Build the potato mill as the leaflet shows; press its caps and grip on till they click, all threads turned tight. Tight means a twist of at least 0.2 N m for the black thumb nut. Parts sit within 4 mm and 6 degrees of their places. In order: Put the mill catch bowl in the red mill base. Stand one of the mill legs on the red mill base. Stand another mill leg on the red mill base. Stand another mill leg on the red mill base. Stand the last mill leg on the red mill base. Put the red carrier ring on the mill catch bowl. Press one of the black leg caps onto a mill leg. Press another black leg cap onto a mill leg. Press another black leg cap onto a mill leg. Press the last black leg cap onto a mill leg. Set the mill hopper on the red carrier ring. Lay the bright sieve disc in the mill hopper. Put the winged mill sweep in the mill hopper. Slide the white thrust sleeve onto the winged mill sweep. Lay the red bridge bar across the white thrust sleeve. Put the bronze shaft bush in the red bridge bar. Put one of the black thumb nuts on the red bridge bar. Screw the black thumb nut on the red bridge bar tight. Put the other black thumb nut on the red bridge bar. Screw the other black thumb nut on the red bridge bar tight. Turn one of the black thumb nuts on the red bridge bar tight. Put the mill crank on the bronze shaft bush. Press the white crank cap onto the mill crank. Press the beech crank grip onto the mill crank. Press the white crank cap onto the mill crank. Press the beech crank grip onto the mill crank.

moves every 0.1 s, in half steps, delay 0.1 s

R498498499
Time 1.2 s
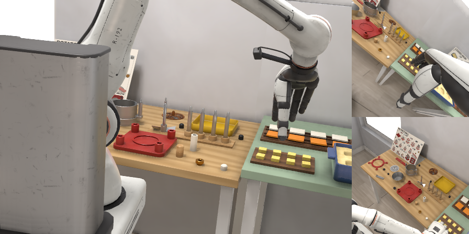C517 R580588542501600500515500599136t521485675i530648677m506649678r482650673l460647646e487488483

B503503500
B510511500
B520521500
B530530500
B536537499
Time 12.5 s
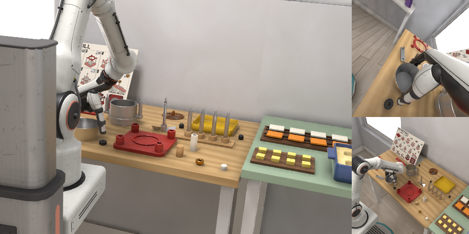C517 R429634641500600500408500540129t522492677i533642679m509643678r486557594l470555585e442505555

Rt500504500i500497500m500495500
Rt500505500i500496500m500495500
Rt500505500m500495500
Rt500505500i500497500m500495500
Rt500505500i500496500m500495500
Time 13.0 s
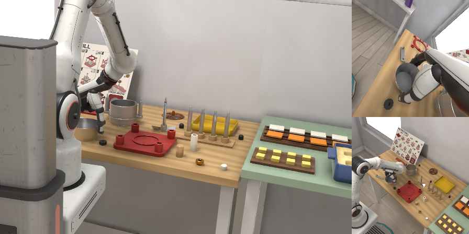C517 R429634641500600500409500540115t522500677i533636678m509636678r486557594l470555585e442505555

Rt499500500m500495500
Ri500501500m500495500
Rm500495500
Rt500503500i501500500m501500500
Rt501509501i500496500m500498500r500500498l500501498
Rt501514501i500494501m500496500r500500496l501501496
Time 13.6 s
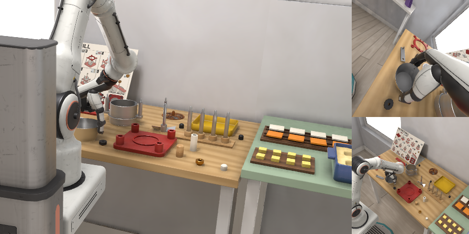C517 R429634641500600500408500540110t521501677i534635678m509630678r486557594l470555584e442505555

Rt500513501i500494501m500494500r500500496
Ri500494501m500492500r500500496l501501496
Rr500500496l501501497
Rr500500496l501501497
Rr500501496l500501497
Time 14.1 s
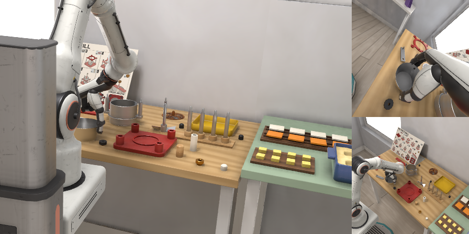C517 R429634641500600500409500540107t521504677i534633679m509630678r486557587l470557578e442505555

Rr500501496l500501497
R504494497
R514474496r499501496l500501497
R531450494
R559444491
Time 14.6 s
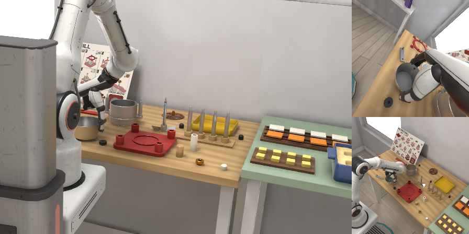C517 R431630641500600501408500540107t521504677i534633679m509630678r486558582l469559574e442504554

R584450489r500502498l500501499
R601458487
R606464485
R608472486r499502499
R611480485
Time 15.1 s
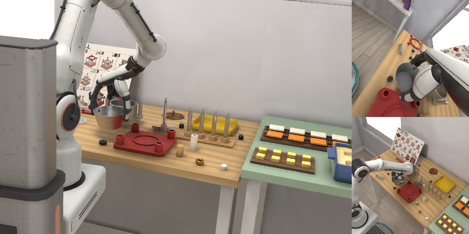C517 R455619638499600501409499540107t521504677i534633679m509630678r486560580l469560572e447503549

R609490484
R606498485
R589514487
R568526489
R541532493
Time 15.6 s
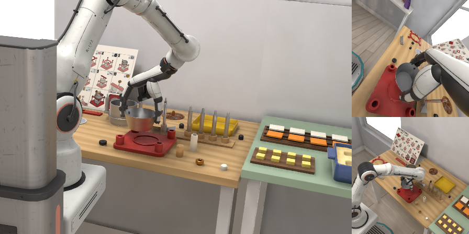C517 R482619635499600501409499540107t521504677i534633679m509630678r485561579l469560572e459508552

R520528497
R505516498
R501504498
hold
hold
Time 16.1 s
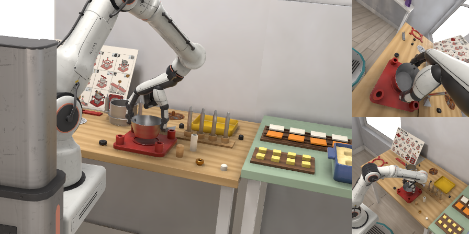C517 R486624634500600500409500540107t521504677i534633679m509630678r485561579l469560572e463511555

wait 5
R499500497
R500506496
R500508496
R502508496
R501506498
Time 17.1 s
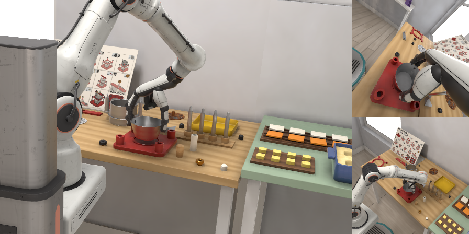C517 R486626634500600500409500540107t521504677i534633679m509630678r485561579l469560572e463511555

R499506497
R499506497
R499508497
R499508497
R499506497
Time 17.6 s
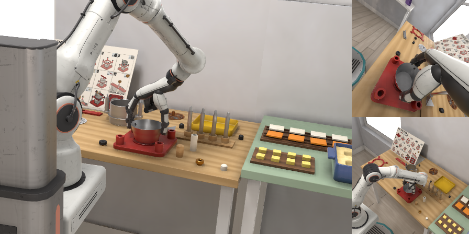C517 R487628634500600500409500540107t521504677i534633679m509630678r485561579l469560572e464512556

R499502497t501512500
hold
hold
hold
Rt500508501i500496500m500495500
Rt500503500i500498500m500498500
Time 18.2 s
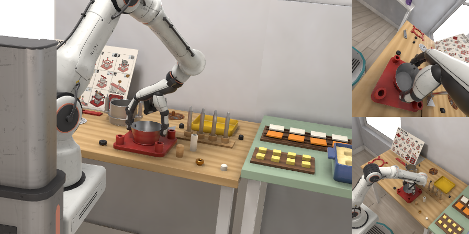C517 R487630634500600500409500540106t522504676i534633679m509630678r485561579l469560572e464512556

Rt500499500i500501500m500501500
Rt500499500i500502500
Rt500499500i500502500m500502500
Rt500498500i500502500m500503500
R498500499t500494500i500504501m500506500r500499502l500499502
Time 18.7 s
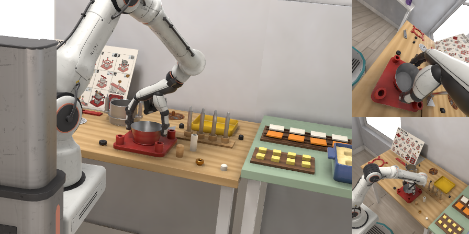C517 R487630634500600500409500540111t522501676i534635678m509632678r485561579l469560572e464512556

Rt500489500i499504501m500508500l500500504
Rt500493501i500506500r500497508l500498505
Rt500498500i500503499r500498505l502497508
Ri500500499r501496506l501498505
Ri500498500r501497505
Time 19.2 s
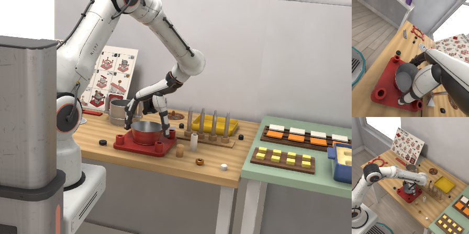C517 R487630634500600500409500540128t521492677i534642679m509640678r486558586l469557578e464512556

R501494498i500499500r500498504l500500502
R501478498r500500503
R499462497r500501502l501500502
R499456497r500501502l501499502
R498464499
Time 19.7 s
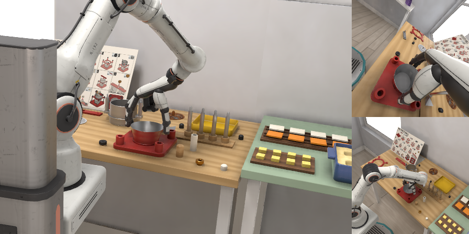C517 R487626634500600500409500540126t522493676i534640678m509640678r486556592l469557583e463511555

R498480499r500501501
hold
R501498498
hold
R500494500500502500500t500504501i500498500m500498500
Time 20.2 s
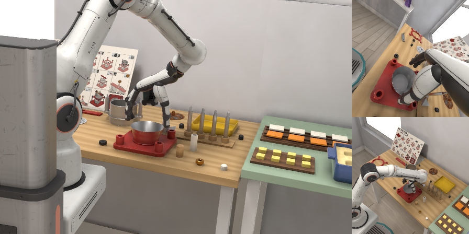C517 R487621634500600500409500540126t522493676i534640678m509640678r486557593l470556584e462510554

R509476505500516500500t500510501i500493500m500492500
R518456512500528500500t500513500i500489500m500489500
R532452520500534500500i500490500m500489500
R540460527500536500500t499509500i500490500m500488500
R546470532503538499500t499511500i500490500m500488500
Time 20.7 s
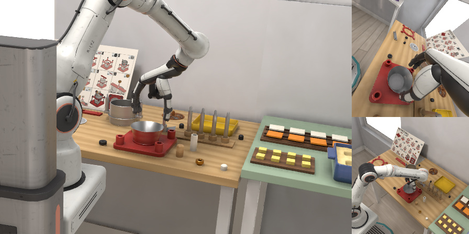C517 R492613638500600500419500559100t522506677i534628678m509628678r486557593l470556584e461508550

R550474534503538499500t500511500i500490500m500488500
R552480535501538498500t500509500i500489500m500488500
R552484535501536498500t500509500i500489500m500488500
R551486537504536497500t500509500i500489500m500494500
R552490535504536497500t500507500i500494500m500495500
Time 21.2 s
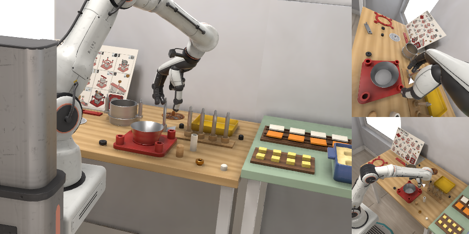C517 R504607647499600499442500581070t521520677i534612678m509610678r486557593l470556584e464509551

R553492536502538496500t500502500i500496500
R553494536502536496500
R552496535502536496500t500504499i500496499m500497499r499501499l500500499
R550502534502536496500t500502500i500500499m500500499r499500500l500500501
R539504528504530497500t500501500i500501500m500501500
